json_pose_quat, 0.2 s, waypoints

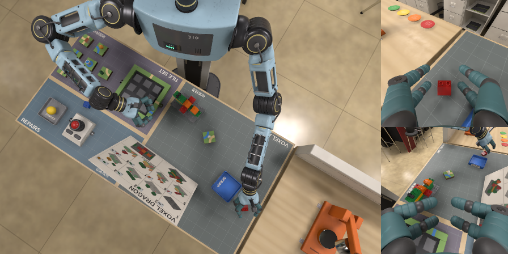R 354 -91 205, -1 76 -64, 100 1 0, 20, tips 19 -18 109, 19 18 109, -19 18 109, -19 -18 109. L 686 404 55, 73 21 -64, 28 -96 0, 52, tips 19 34 131, 19 -34 131, -19 -34 131, -19 34 131. Base. Camera 510 110 1115, -15 -4 -99, -20 98 -1
{"right": {"position": [0.354, -0.091, 0.205], "rotation": [0.300, -0.637, -0.645, -0.296], "gripper": 0.020, "thumb": [0.019, -0.018, 0.109], "index": [0.019, 0.018, 0.109], "middle": [-0.019, 0.018, 0.109], "ring": [-0.019, -0.018, 0.109]}, "left": {"position": [0.686, 0.404, 0.055], "rotation": [0.058, -0.898, -0.128, -0.418], "gripper": 0.052, "thumb": [0.019, 0.034, 0.131], "index": [0.019, -0.034, 0.131], "middle": [-0.019, -0.034, 0.131], "ring": [-0.019, 0.034, 0.131]}, "base": [0.000, 0.000, 0.000]}

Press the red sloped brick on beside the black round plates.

{"right": {"thumb": [0.019, -0.019, 0.109]}, "left": {"position": [0.686, 0.404, 0.037], "rotation": [0.060, -0.896, -0.131, -0.420], "gripper": 0.044, "thumb": [0.019, 0.029, 0.131], "index": [0.019, -0.029, 0.131], "middle": [-0.019, -0.029, 0.131], "ring": [-0.019, 0.029, 0.131]}}
